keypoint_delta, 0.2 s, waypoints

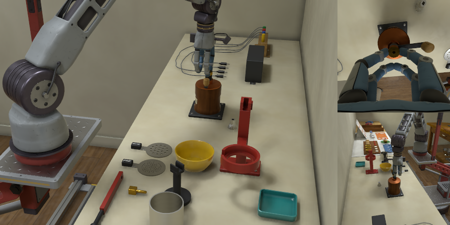R 126 636 1523, 0 100 0, -29 0 -96, 19, tips 19 -17 146, 18 18 146, -18 5 142, -18 -5 142. Camera 1619, 0 47 88, 100 0 0

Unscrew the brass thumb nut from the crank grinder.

R499499490484500487518500513t500526487i500464480m500478486r500522486
